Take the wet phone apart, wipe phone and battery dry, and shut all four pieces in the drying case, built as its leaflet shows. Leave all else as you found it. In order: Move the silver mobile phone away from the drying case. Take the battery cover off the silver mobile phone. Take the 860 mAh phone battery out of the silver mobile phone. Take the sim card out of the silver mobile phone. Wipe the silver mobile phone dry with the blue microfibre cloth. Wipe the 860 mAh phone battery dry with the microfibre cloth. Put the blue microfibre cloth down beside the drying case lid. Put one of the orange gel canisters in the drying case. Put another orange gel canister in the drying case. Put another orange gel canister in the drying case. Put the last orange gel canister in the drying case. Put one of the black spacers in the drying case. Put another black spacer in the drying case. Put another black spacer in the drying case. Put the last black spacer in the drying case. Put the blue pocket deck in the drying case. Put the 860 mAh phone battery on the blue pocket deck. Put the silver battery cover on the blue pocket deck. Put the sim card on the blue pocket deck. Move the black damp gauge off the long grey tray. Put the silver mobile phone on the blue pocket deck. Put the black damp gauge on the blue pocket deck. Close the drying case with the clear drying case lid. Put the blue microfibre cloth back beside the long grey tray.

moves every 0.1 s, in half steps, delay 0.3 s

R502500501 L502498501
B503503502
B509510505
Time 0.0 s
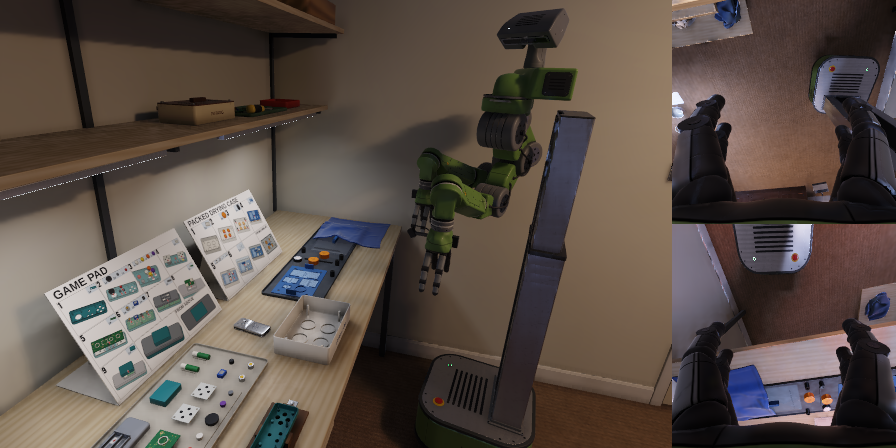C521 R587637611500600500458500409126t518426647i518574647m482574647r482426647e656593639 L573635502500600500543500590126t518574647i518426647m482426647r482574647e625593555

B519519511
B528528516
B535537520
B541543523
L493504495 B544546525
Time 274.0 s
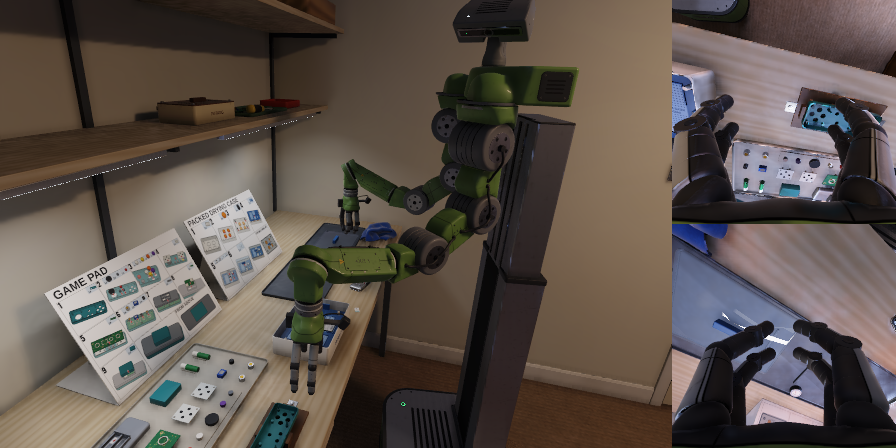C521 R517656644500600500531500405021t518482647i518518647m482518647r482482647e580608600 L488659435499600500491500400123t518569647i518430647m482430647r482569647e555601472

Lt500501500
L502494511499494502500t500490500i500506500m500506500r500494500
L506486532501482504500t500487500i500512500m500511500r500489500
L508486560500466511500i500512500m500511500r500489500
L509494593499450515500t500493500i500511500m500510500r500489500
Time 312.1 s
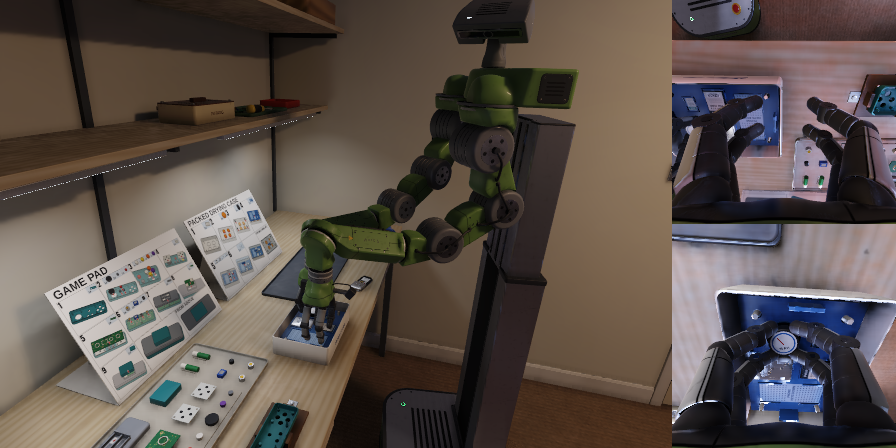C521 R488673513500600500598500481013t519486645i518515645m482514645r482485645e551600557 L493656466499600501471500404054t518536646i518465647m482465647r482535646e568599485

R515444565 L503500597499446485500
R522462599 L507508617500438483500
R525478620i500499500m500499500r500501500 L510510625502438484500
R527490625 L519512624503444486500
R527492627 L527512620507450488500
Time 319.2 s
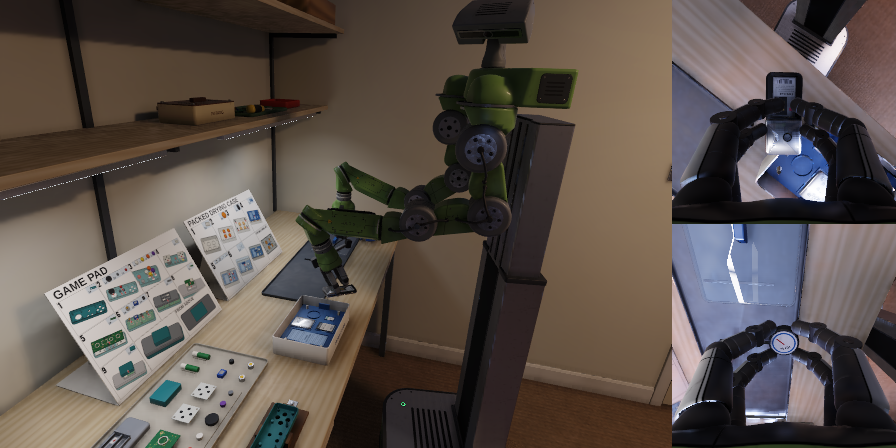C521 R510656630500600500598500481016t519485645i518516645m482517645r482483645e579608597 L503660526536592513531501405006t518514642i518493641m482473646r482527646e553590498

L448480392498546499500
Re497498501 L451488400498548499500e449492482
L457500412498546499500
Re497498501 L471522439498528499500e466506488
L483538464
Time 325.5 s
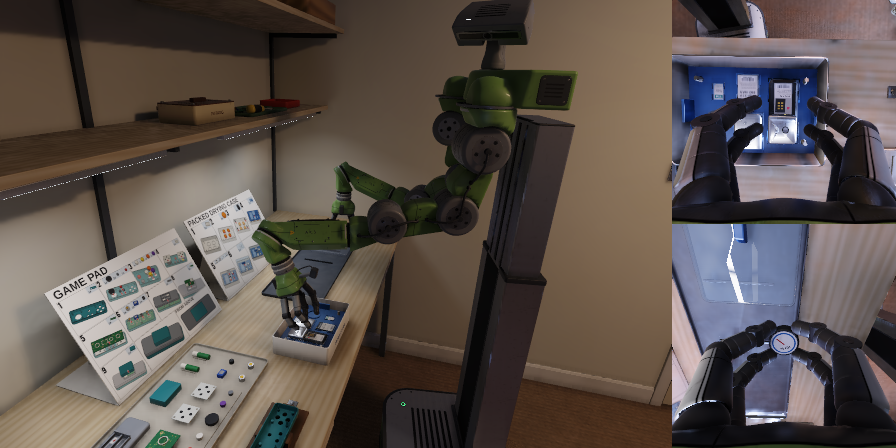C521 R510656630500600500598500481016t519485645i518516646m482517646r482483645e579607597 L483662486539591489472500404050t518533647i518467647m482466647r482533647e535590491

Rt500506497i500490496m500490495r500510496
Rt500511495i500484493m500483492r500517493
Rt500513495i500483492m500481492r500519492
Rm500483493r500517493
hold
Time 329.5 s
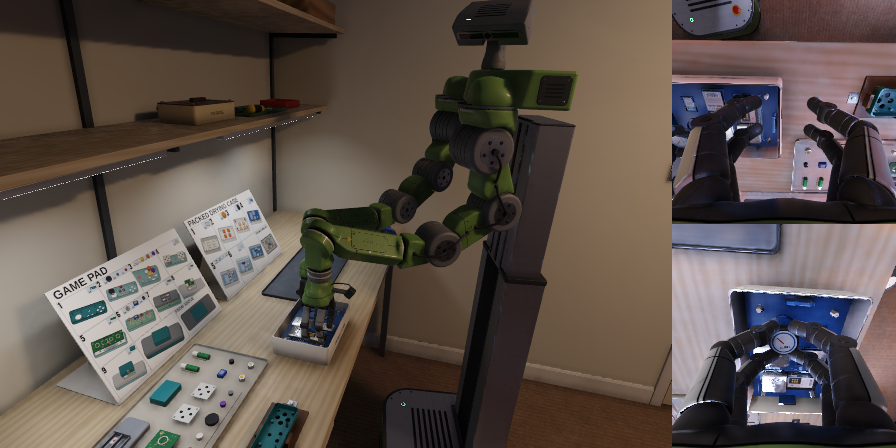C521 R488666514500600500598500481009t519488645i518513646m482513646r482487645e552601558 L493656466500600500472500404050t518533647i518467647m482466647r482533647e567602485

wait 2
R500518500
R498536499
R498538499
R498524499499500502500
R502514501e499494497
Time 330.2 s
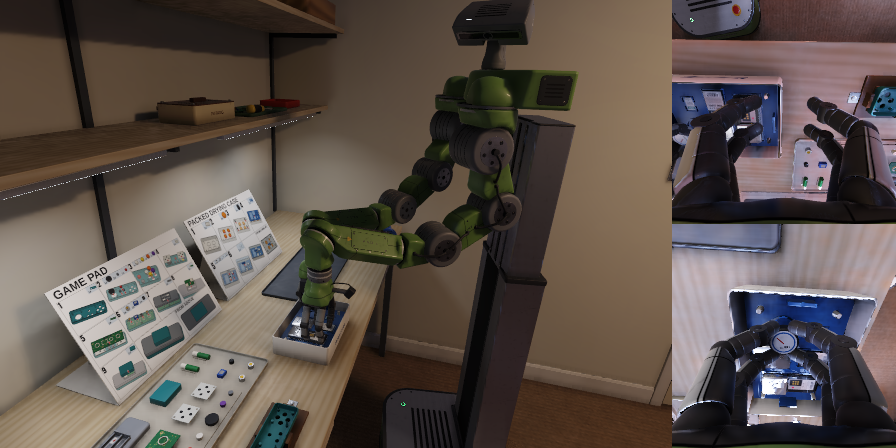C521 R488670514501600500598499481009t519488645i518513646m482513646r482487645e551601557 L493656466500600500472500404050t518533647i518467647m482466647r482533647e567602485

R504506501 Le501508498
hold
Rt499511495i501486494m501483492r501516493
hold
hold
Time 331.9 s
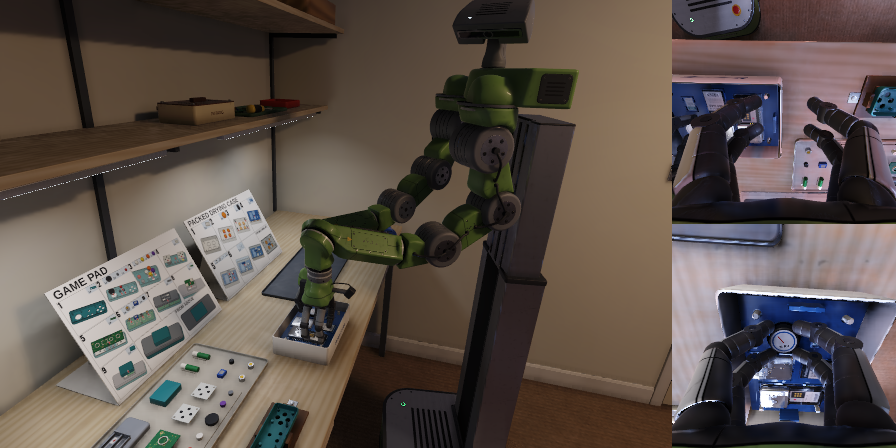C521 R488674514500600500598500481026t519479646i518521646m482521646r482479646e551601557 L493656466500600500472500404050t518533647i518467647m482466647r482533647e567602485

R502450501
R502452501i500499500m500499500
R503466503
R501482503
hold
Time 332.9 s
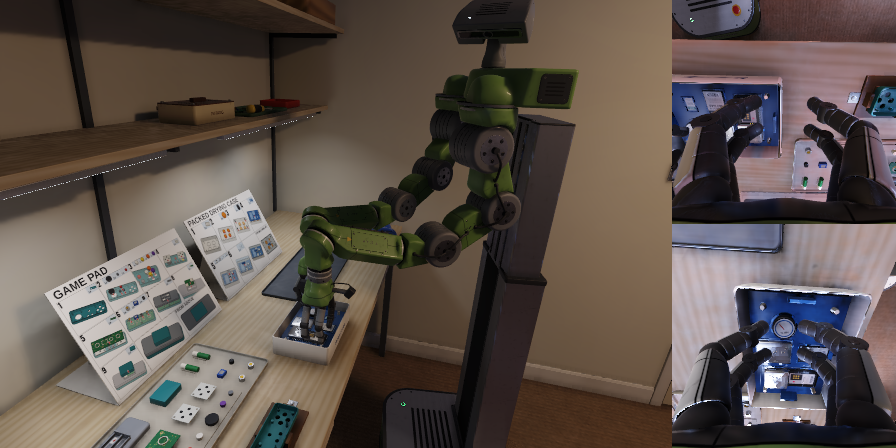C521 R487664513500600500598500481031t519476647i518524646m482524646r482477646e552599557 L493656466500600500472500404050t518533647i518467647m482466647r482533647e567602485

R505500538t500501500i500499500
R510500578
R513502611500502500500
R515500624 L503496503
R516500631500502500500
R518500632
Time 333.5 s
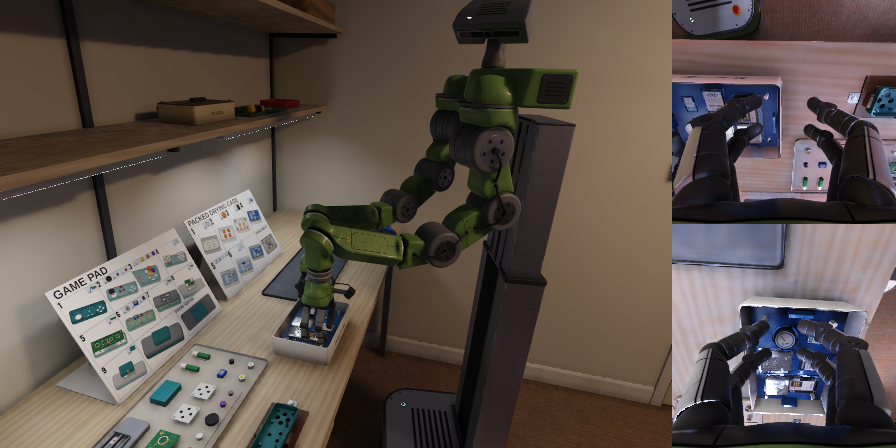C521 R488664523500600500598500481030t519477647i518523646m482524646r482477646e556604565 L493656466500600500472500404050t518533647i518467647m482466647r482533647e567602485

R516502631503502499500
R515502629503504499500
R515502631
R516502631
R516502631503502499500
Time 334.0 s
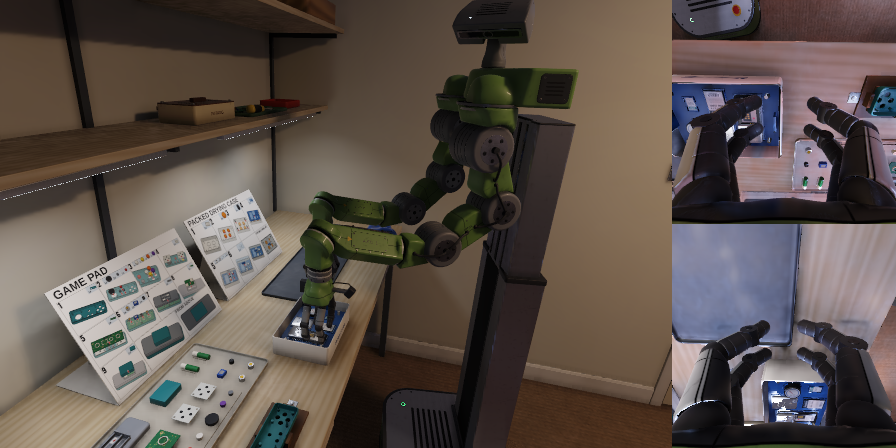C521 R492664557499600499598500479030t519477647i518523646m482524646r482477646e567610580 L493656466500600500472500404050t518533647i518467647m482466647r482533647e567602485

R516502631
R516500633502502501500
R516500631500502500500
R516502631
R515502631503502499500
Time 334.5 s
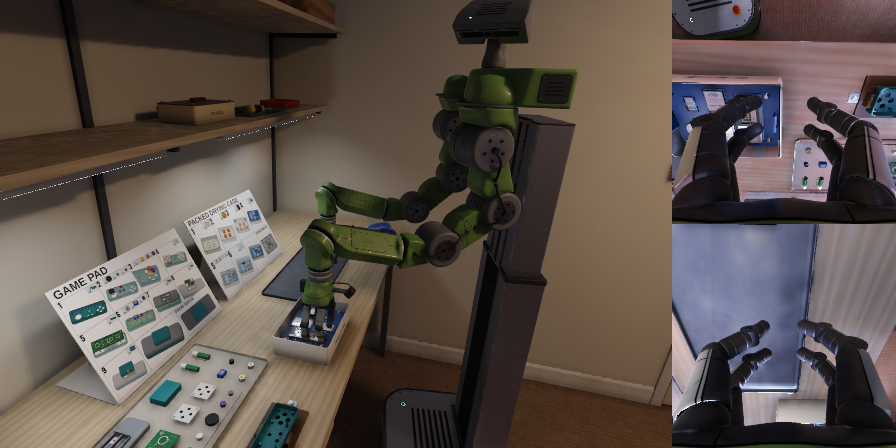C521 R496665591500600500597500477030t519477647i518523646m482524646r482477646e573611590 L493656466500600500472500404050t518533647i518467647m482466647r482533647e567602485

R516500631
R516500631502504501500
R516500631
R515500631502502501500
R516500631
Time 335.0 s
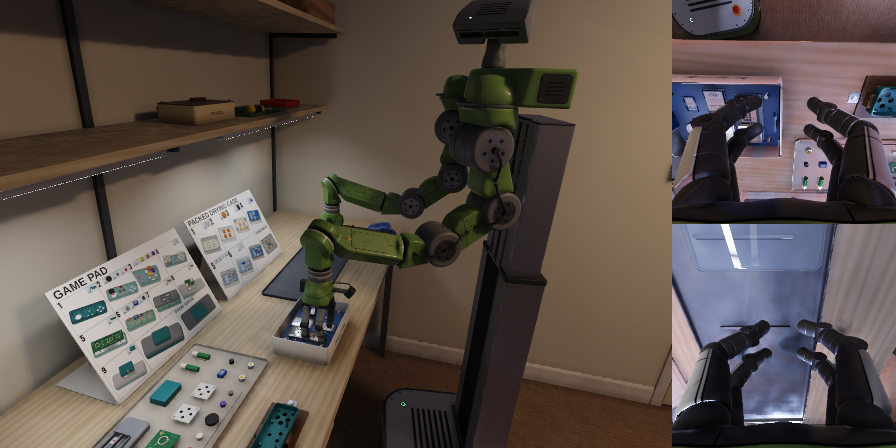C521 R500666626500600499597500476030t519477647i518523646m482524646r482477646e571610599 L493656466500600500472500404050t518533647i518467647m482466647r482533647e567602485

R515500629503502499500
R514504614
R511510593504502501500
R508516554
R505516521
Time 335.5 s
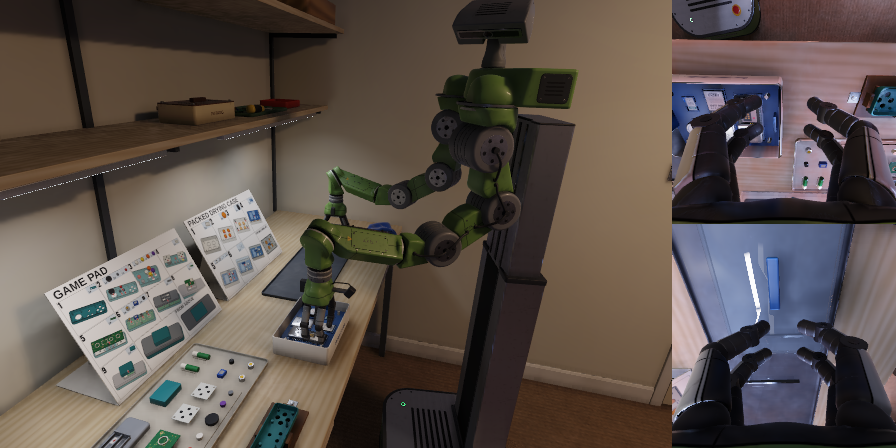C521 R503666659501600499596499474030t519477647i518523646m482524646r482477646e564604615 L493656466500600500472500404050t518533647i518467647m482466647r482533647e567602485

R503510503
hold
hold
hold
hold
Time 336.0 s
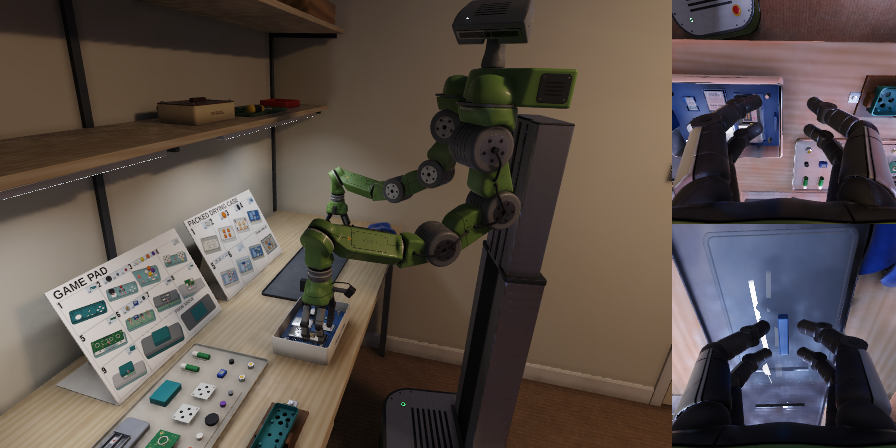C521 R504670669500600500596500473030t519477647i518523646m482524646r482477646e563604619 L493656466500600500472500404050t518533647i518467647m482466647r482533647e567602485

hold
R501498498
R501498496
hold
hold
hold
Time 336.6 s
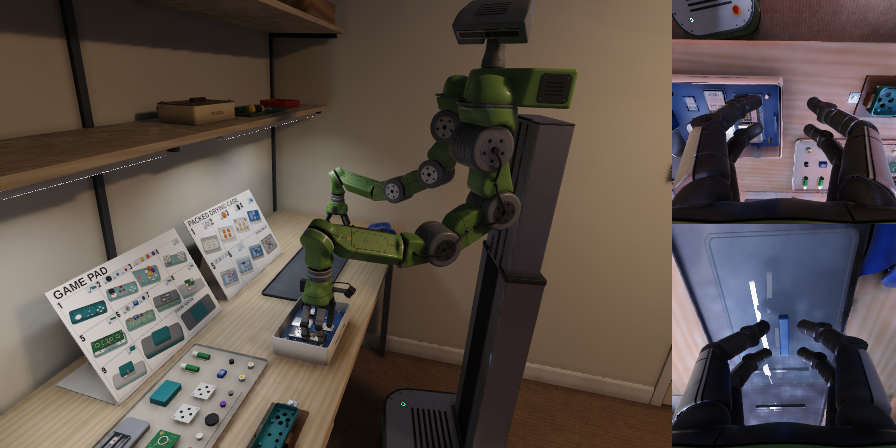C521 R504670669500600500596500473030t519477647i518523646m482524646r482477646e563604618 L493656466500600500472500404050t518533647i518467647m482466647r482533647e567602485

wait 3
R500514494
R498530489498500499500
R498532487
R498524493
R499516496
R501508498
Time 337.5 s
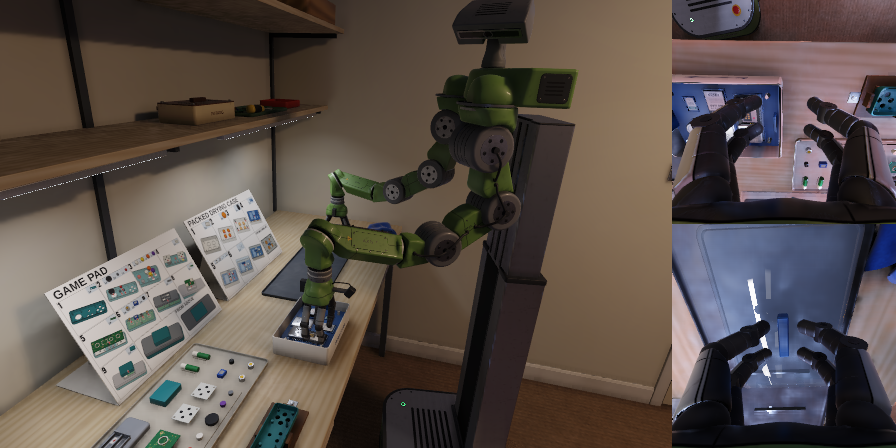C521 R504674668500600499596500473030t519477647i518523646m482524646r482477646e562605618 L493656466500600500472500404050t518533647i518467647m482466647r482533647e567602485

R503502499
hold
R503500499
hold
Rt500503500i500498500m500498500r500502500
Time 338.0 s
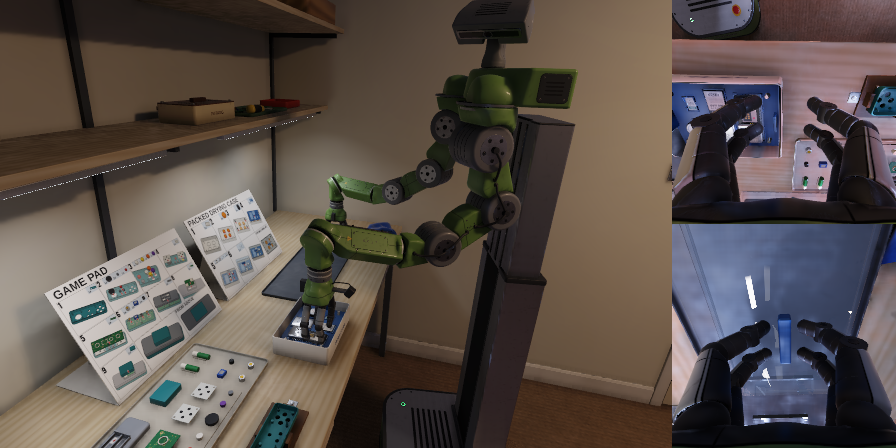C521 R503677667500600500596500473030t519477647i518523646m482524646r482477646e562605618 L493656466500600500472500404050t518533647i518467647m482466647r482533647e567602485

Rt500508500i500492500m500492500r500508500
Rt500512500i500489500m500489500r500511500
Ri500490500m500489500r500511500
Rt500506497i500492497m500492497r500508497
Rt500512494i500482492m500482492r500517492
Rt500520489i500472484m500472484r500526485
Rt500520490i500472485r500527485
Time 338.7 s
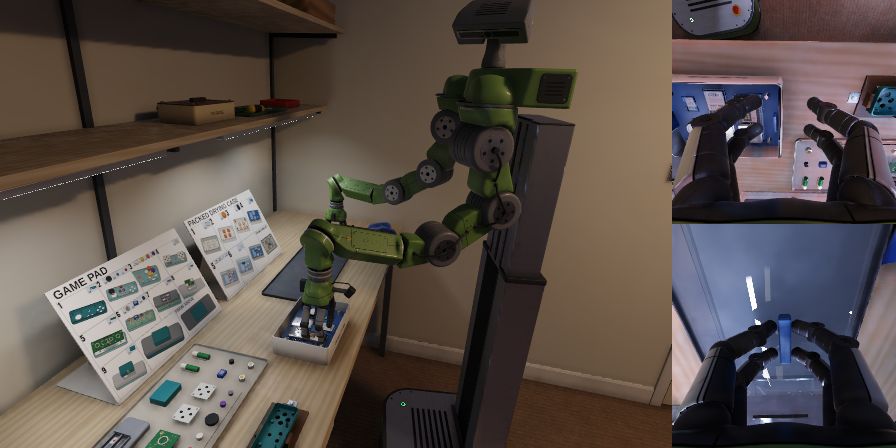C521 R503677667500600500596500473012t519487647i518514647m482515647r482487647e562605618 L493656466500600500472500404050t518533647i518467647m482466647r482533647e567602485

Rm500473485
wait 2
R501470498 L520498467
R501438498 L539500433
R500412494 L555500405
R502406482 L562500393
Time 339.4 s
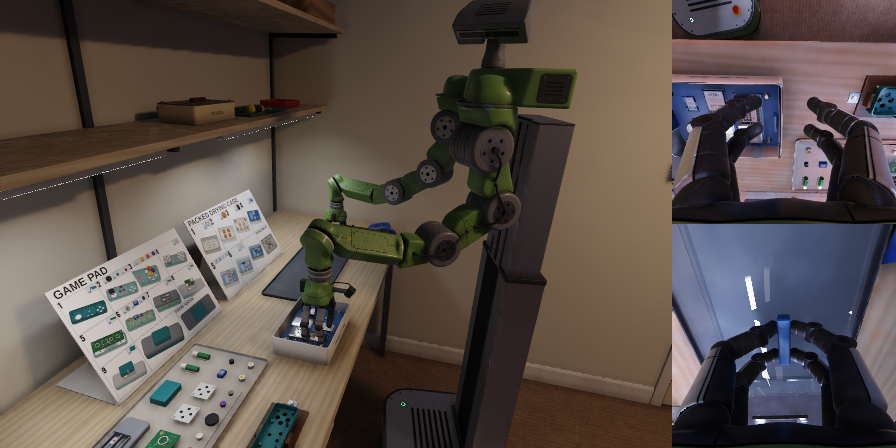C521 R504677667500600500596500473008t519488645i518512645m482512645r482488645e562605618 L493656466500600500472500404050t518533647i518467647m482466647r482533647e568602485

R497426444 L564500387e511510481
R492456406 L562500388e504512476
R490482381 L556500399
R490492373498500499500 L549500411
R491498371497500501500 L536500434
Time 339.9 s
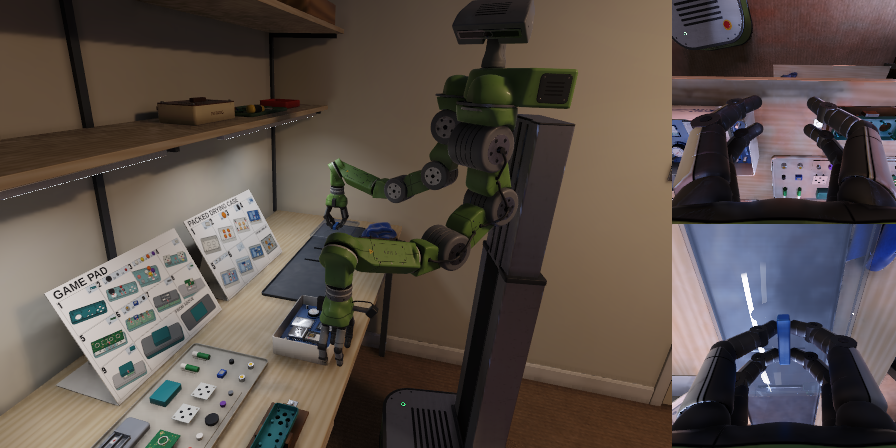C521 R503658659500600500596500473008t519488645i518512645m482512645r482488645e565604611 L508656440500600501472500404050t518533647i518467647m482466647r482533647e572604480

R491498371 L526498458
R490498373 L514498479
R490498375
R490498373497500501500
R490498373
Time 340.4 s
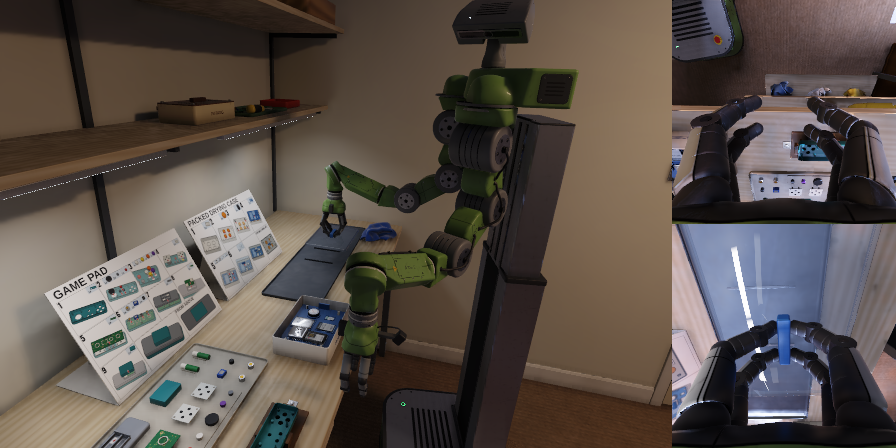C521 R500656627499600500596501473008t519488645i518512645m482512645r482488645e572608597 L517656422500600500472500404050t518533647i518467647m482467647r482533647e572605475

R492498374
R490496373
R491496371497500501500
R490496373
R492498374
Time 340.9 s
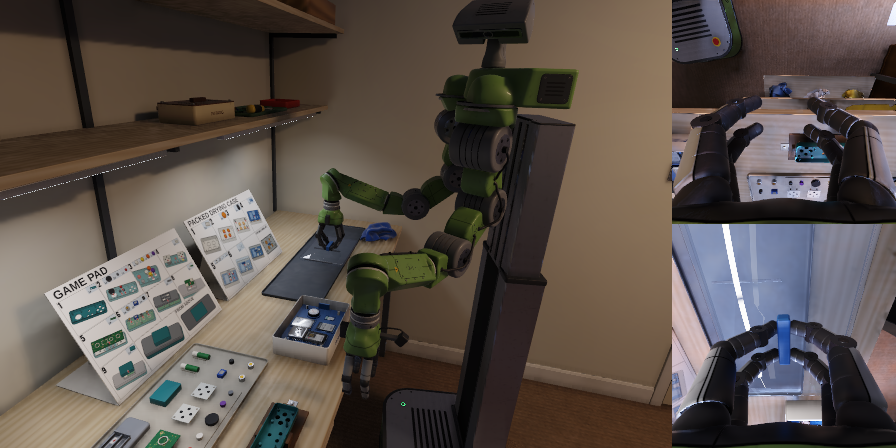C521 R497656594499600500596501473008t519488645i518512645m482512645r482488645e573610589 L517656422500600500472500404050t518533647i518467647m482466647r482533647e572605475

R492498376497502501500
R490496375
R490496373497500503500
R490496373
R492496374
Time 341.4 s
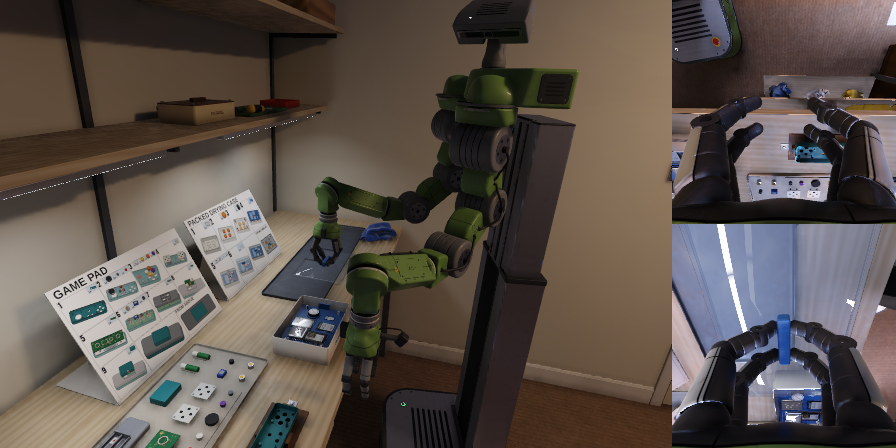C521 R494656560498600499596502472008t519488645i518512645m482512645r482488645e568609579 L517656422500600500472500404050t518533647i518467647m482467647r482533647e572605475

R490494373
R492494374
R492494376
R491496378497500503500
R492502393
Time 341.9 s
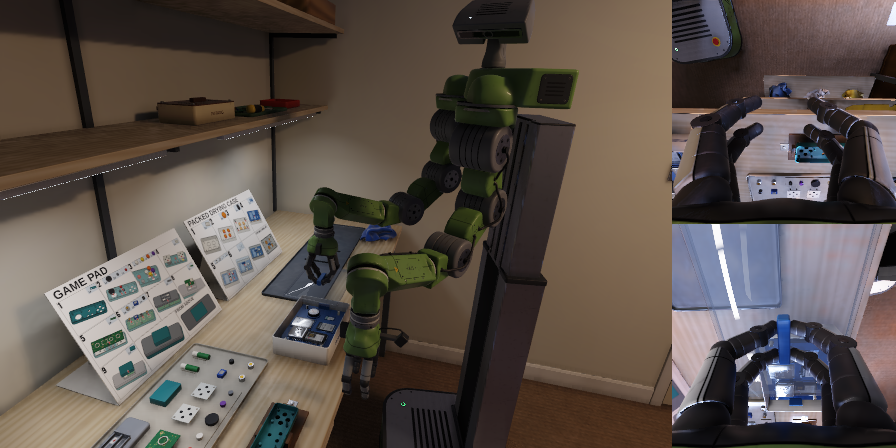C521 R491656527498600499596502472008t519488645i518512645m482512645r482488645e558604564 L517656422500600500472500404050t518533647i518467647m482466647r482533647e572605475

R495508413
R499512451
R500514481
R502512501
R501502503
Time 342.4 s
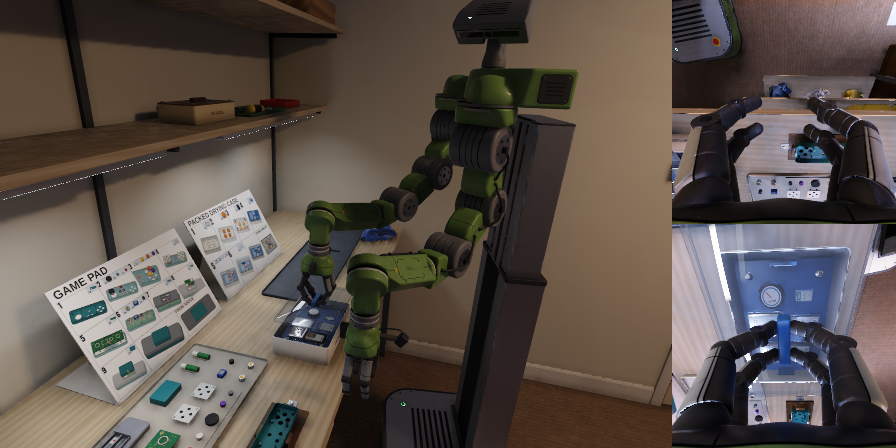C521 R489657499497600499596503472008t519488645i518512645m482512645r482488645e551596549 L517656421500600500472500404050t518533647i518467647m482466647r482533647e572605475

hold
hold
hold
hold
hold
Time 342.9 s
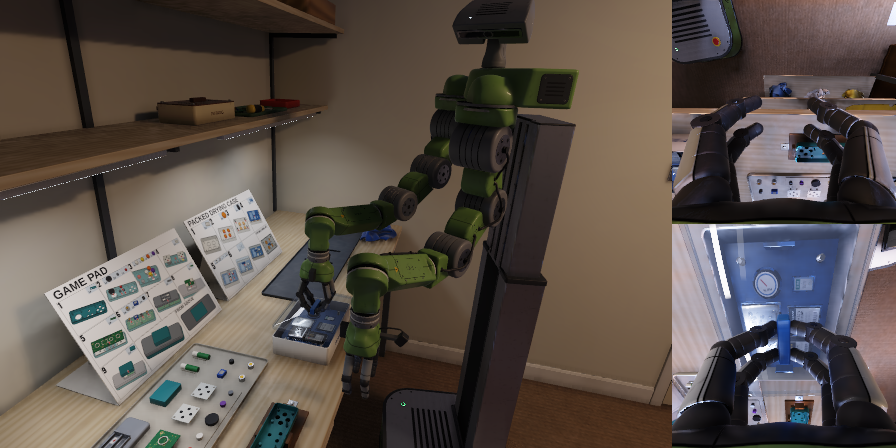C521 R489659498496600498596503472008t519488645i518512645m482512645r482488645e551596549 L517656422500600500472500404050t518533647i518467647m482467647r482533647e572605475

R502496505
hold
hold
hold
hold
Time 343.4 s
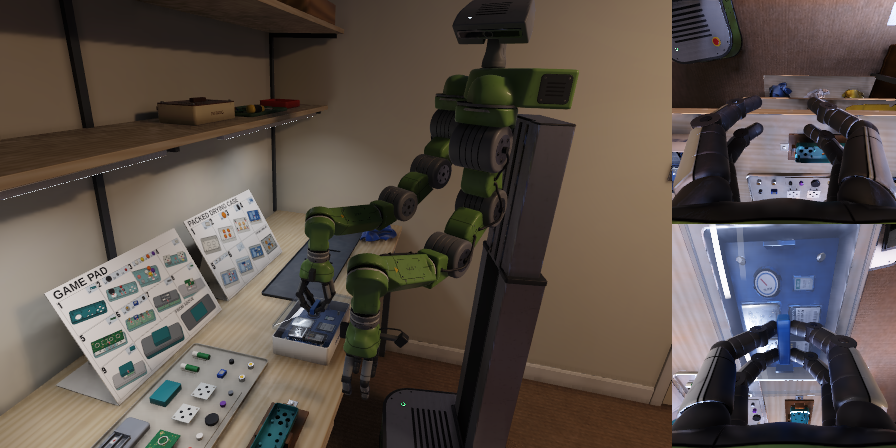C521 R489659498496600498596503472008t519488645i518512645m482512645r482488645e551596550 L517656422500600500472500404050t518533647i518467647m482466647r482533647e572605475

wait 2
R502510501
R503522499501500503500
R503522499
R501514498
R496508499
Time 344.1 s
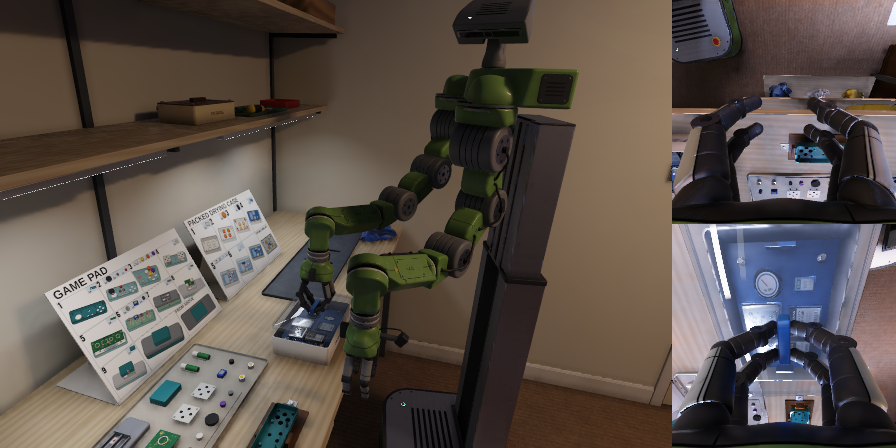C521 R489661498496600498596503472008t519488645i518512645m482512645r482488645e551596549 L517656422500600500472500404050t518533647i518467647m482466647r482533647e572605475

R494500498
R494498498501500498500
R496502499499500496500
R496504499499500496500
R499506502501500496500
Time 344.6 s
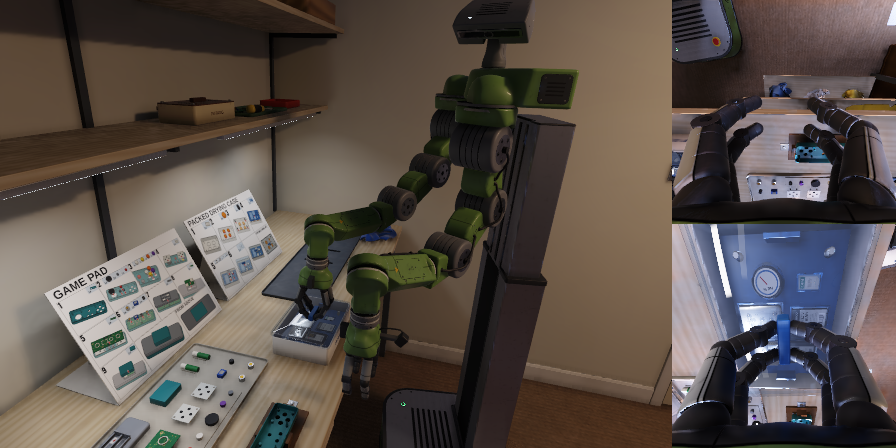C521 R488664497496600499596504472008t519488645i518512645m482512645r482488645e549595548 L517656422500600500472500404050t518533647i518467647m482467647r482533647e572605475

hold
R501500503501500498500
R501500503
hold
hold
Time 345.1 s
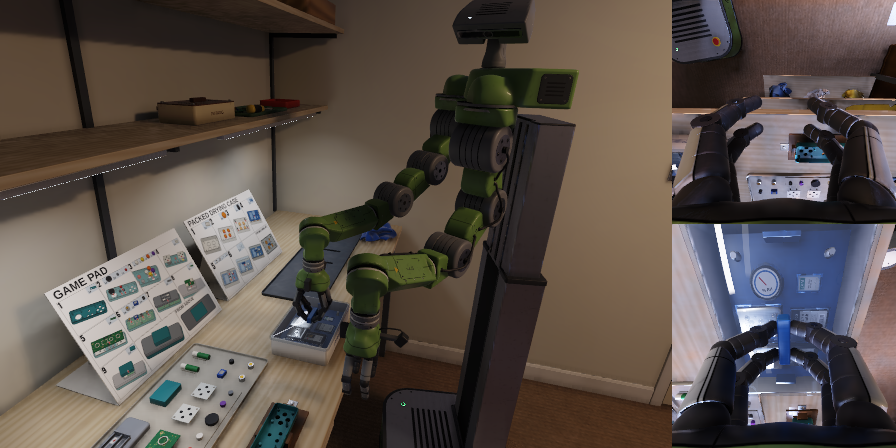C521 R487666497499600500596500472008t519488645i518512645m482512645r482488645e546591546 L517656422500600500472500404050t518533647i518467647m482467647r482533647e572605475

Rt500510496i500485493m500486494r500514494
Rt500499500i500499500m500499500r500501500
Ri500501500m500501500r500499500
R503502503t500498500i500501500m500501500r500499500
Rt500498500i500502500m500501500r500498500
Rt500497500i500502500m500502500r500498500
Rt500490501i500510501m500510501r500490501
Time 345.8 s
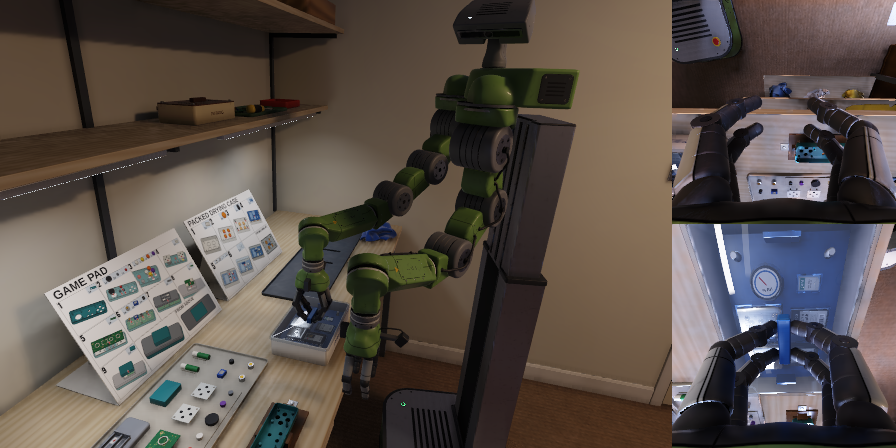C521 R487666497500600500596500472012t519486645i518514645m482514645r482486645e546591546 L517656422500600500472500404050t518533647i518467647m482467647r482533647e572605475

Rt500486501i500514501m500514501r500486501
Rt500485501i500515501m500515501r500485501
Rt500489501i500513501m500513501r500487501
Rt500493501i500509501r500491501
Rt500501500i500499500m500499500r500501500
Rt500511498i500484497m500484497r500516497
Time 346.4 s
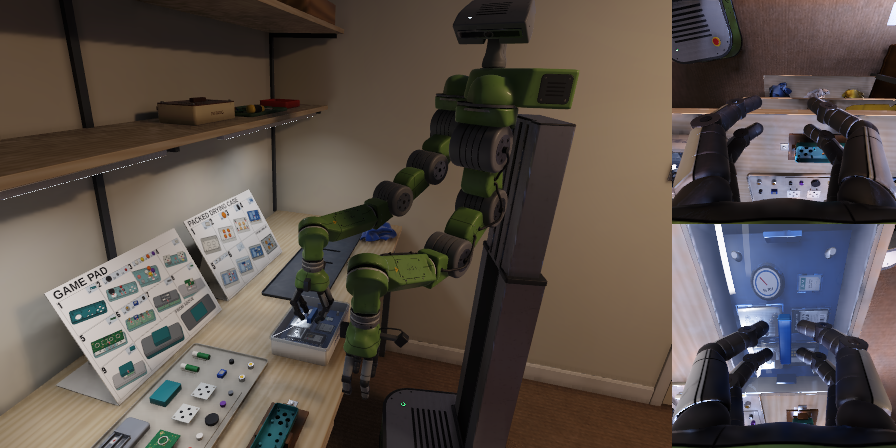C521 R487666497500600499596500472038t519472646i518526646m482526646r482474646e546591546 L517656422500600500472500404050t518533647i518467647m482466647r482533647e572605475

Rt500521494i500472491m500472491r500528491
Rt500523492i500468487m500468487r500533487
R504500501t500495502i500510503m500510503r500490503
Rt500486505i500517506m500517506r500485505
Rt500485505i500520506m500519506r500482505
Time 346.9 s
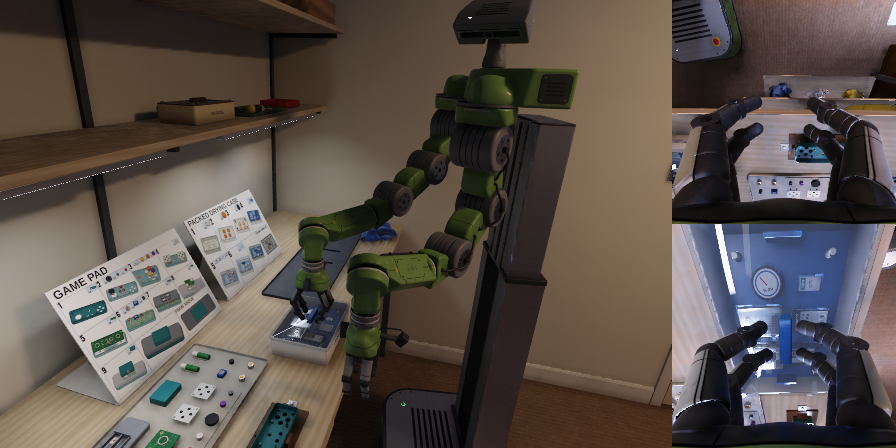C521 R487666497500600500596500472013t519483643i518513642m482513642r482487642e546591546 L517656422500600500472500404050t518533647i518467647m482467647r482533647e572605475

Rt500490503i500511503m500510503r500489503
Rt500495501i500507501m500507501r500494501
R506490506t500501500i500505501
R507462515
R508446541500506500500t500503499i500499500m500499500r500501500
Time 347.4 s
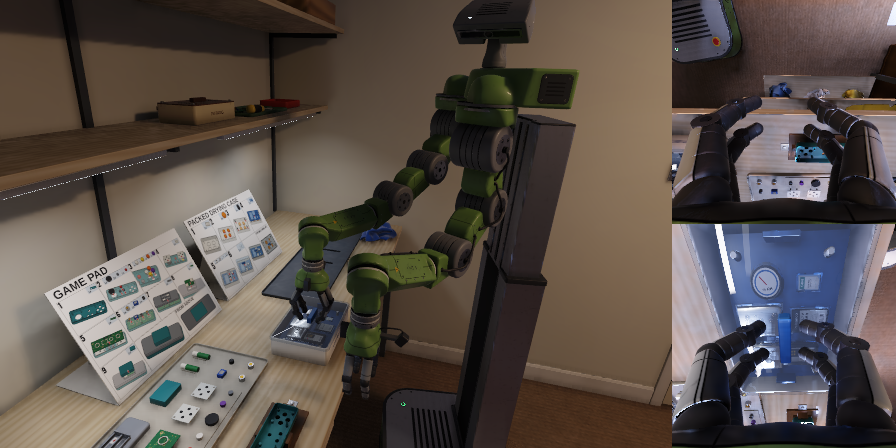C521 R487665497500600499596500472039t519471647i518526647m482526647r482472647e546591546 L517656422500600500472500404050t518533647i518467647m482466647r482533647e572605475

R516454580500512500500i500496499m500497499r500504499
R521472612500516500500m500496499
R523484625501518498500
R522494627501518498500
R522498627503518499500
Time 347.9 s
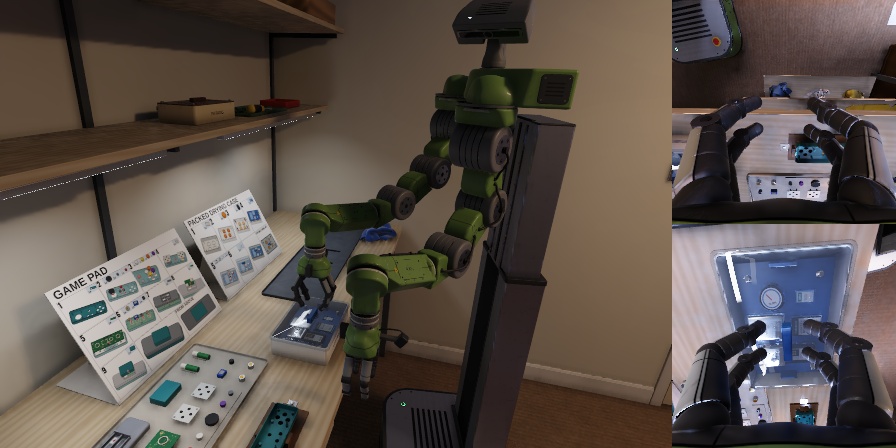C521 R489657508499600499594501467039t519473647i518528647m482528647r482472647e553600557 L517656421500600500472500404050t518533647i518467647m482467647r482533647e572605475

R522498627503518497500
R522496627503518497500
R522496629503518499500
R523496630503518499500
R524498628501518498500
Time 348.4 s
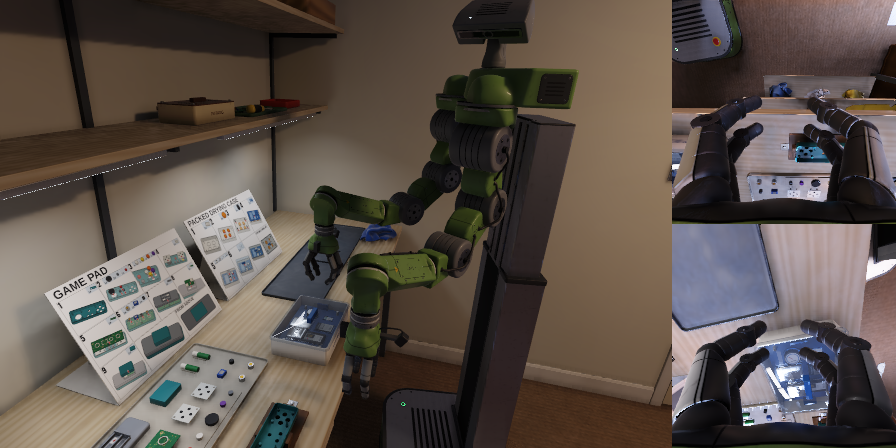C521 R494655541499600499588500452037t519474647i518526647m482527646r482473646e565608574 L517656422500600500472500404050t518533647i518467647m482467647r482533647e572605475

R522498627501518498500
R522498629503518499500
R522496629503518499500
R523496630503518499500
R524496628503518499500
